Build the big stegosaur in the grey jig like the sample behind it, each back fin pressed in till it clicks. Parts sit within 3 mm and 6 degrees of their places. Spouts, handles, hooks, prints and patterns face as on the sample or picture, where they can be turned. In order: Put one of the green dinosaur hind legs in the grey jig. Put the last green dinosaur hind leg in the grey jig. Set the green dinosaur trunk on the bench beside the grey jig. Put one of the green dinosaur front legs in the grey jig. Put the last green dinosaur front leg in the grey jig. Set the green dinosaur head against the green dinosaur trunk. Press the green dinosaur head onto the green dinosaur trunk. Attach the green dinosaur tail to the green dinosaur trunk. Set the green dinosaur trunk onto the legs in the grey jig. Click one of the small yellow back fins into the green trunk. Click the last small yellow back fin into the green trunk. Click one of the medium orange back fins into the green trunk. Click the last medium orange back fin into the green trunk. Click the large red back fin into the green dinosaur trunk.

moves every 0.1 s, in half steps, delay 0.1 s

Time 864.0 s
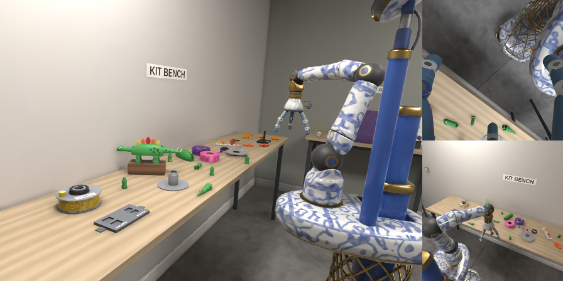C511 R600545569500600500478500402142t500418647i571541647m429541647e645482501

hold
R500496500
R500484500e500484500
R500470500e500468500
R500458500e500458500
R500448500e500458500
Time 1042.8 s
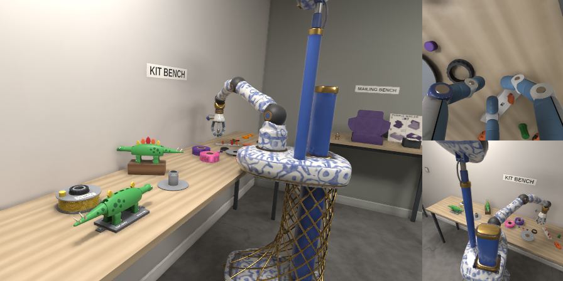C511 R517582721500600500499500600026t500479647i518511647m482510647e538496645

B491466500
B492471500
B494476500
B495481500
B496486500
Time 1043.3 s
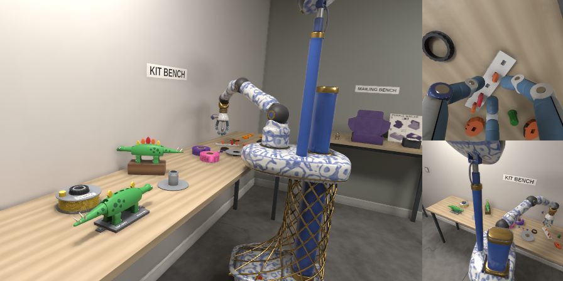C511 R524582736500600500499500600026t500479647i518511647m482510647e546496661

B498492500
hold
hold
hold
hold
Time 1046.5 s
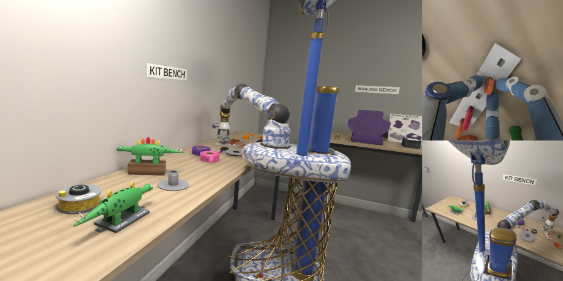C511 R528599740500600500501500600016t500478647i511506647m488506647e548505668

Rt500505500i495497500m505498500
Rt500505500i495497500m505497500
Rt500506500i495497500m505497500
Rt500506500m504497500
Rt500507497i490494494m509495494
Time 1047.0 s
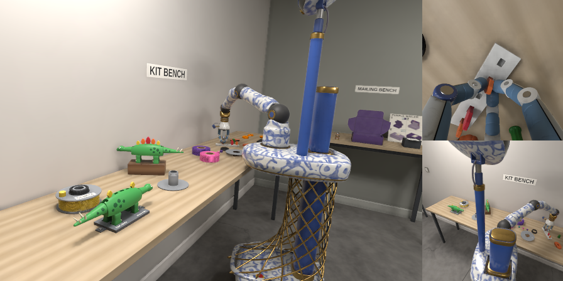C511 R528599740500600500501500600005t500484648i507504648m493504648e548505668

Rt500519489i475485479m524486480
Rt500529479i464479462m535480463
Rt500531477i463479458m537479460
Rt500532477i462479458m537479460
Rt500531478i463478459m537479461
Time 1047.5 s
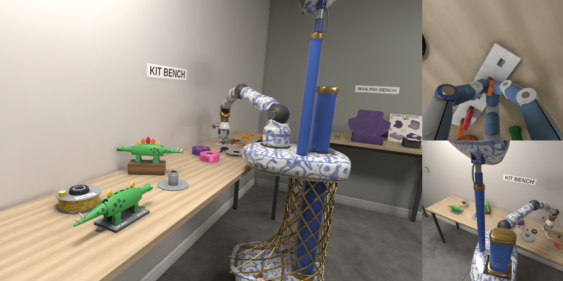C511 R528599740500600500501500600000t500487645i504503646m495503646e548505668

hold
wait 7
R500480500
R499458498
R498434489
R494422478500498500500
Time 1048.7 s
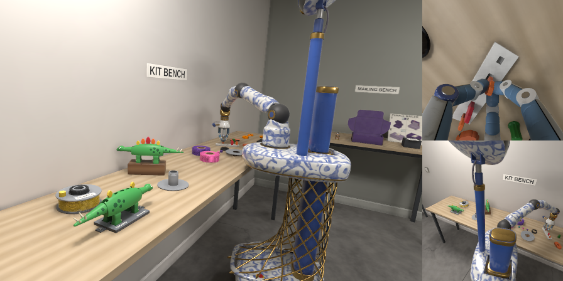C511 R528593740500600500501500600000t500487646i504503646m495503646e548500666

R488426447500492500500
R483442418499488498500
R476462394499486498500
R473478382497484499500
R472488375497482499500
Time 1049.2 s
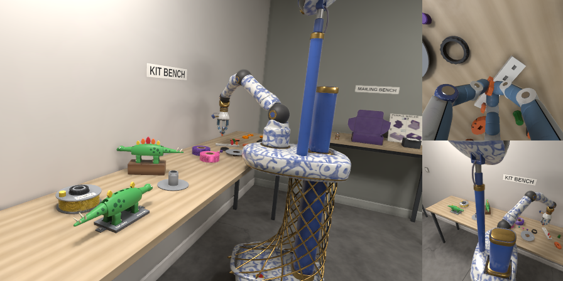C511 R523578721500600501492499600000t500487646i504503646m495503646e546478649

R471492374498482501500
R470494372498482501500
R472494371499482498500
R473494373499482498500
R471492374497482499500
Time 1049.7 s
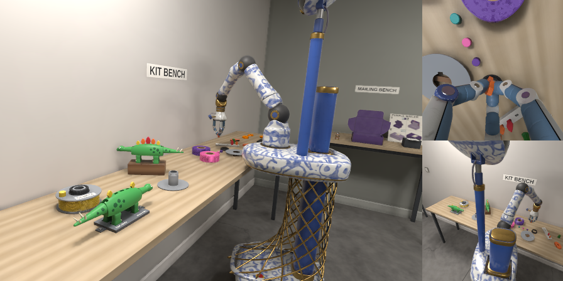C511 R515576687499600501475499597000t500487646i504503646m495503646e548464629

R471492374497482499500
R471492374497482499500
R471494374497482499500
R471494374498482501500
R471492374498482501500
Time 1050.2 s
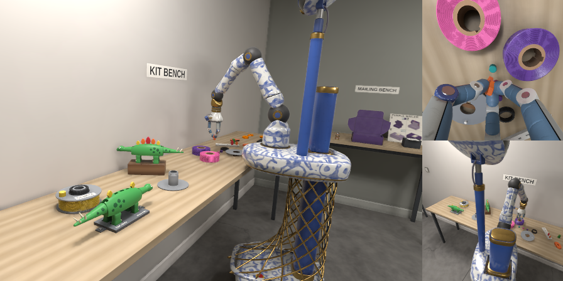C511 R507575653499600500459500591000t500487646i504503646m495503646e553456613

R471492374498482501500
R471494374499482498500
R471494374499482498500
R471494374498482501500
R471492374498482501500
